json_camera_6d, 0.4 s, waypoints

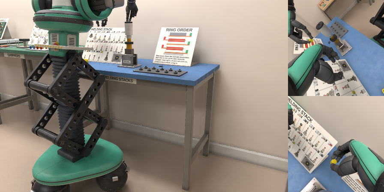R -116 -547 1684, -19 92 33, 18 -30 94, 9, tips 15 34 124, 24 59 125, 6 58 125, -10 43 56, -22 42 51. L -322 -531 1739, 1 96 29, -79 -18 59, 36, tips 15 -21 124, 24 -73 126, 6 -72 125, -10 -40 66, -21 -39 60. Base. Camera 1049, -1 -95 -30
{"right": {"position": [-0.116, -0.547, 1.684], "rotation": [-0.966, -0.238, 0.104, 0.175, -0.300, 0.938], "gripper": 0.009, "thumb": [0.015, 0.034, 0.124], "index": [0.024, 0.059, 0.125], "middle": [0.006, 0.058, 0.125], "ring": [-0.010, 0.043, 0.056], "little": [-0.022, 0.042, 0.051]}, "left": {"position": [-0.322, -0.531, 1.739], "rotation": [-0.612, 0.237, -0.755, -0.791, -0.175, 0.586], "gripper": 0.036, "thumb": [0.015, -0.021, 0.124], "index": [0.024, -0.073, 0.126], "middle": [0.006, -0.072, 0.125], "ring": [-0.010, -0.040, 0.066], "little": [-0.021, -0.039, 0.060]}, "base": [0.000, 0.000, 0.000]}

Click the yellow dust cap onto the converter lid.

{"right": {"position": [-0.110, -0.550, 1.589], "rotation": [-0.938, -0.276, 0.212, 0.291, -0.286, 0.913], "gripper": 0.000, "thumb": [0.016, 0.044, 0.121], "index": [0.023, 0.055, 0.124], "middle": [0.006, 0.055, 0.124], "ring": [-0.010, 0.043, 0.056], "little": [-0.021, 0.041, 0.052]}, "left": {"position": [-0.321, -0.531, 1.739], "rotation": [-0.612, 0.238, -0.755, -0.791, -0.176, 0.586], "gripper": 0.036, "thumb": [0.015, -0.021, 0.124], "index": [0.024, -0.073, 0.126], "middle": [0.006, -0.072, 0.125], "ring": [-0.010, -0.040, 0.066], "little": [-0.021, -0.039, 0.060]}, "base": [0.000, 0.000, 0.000]}
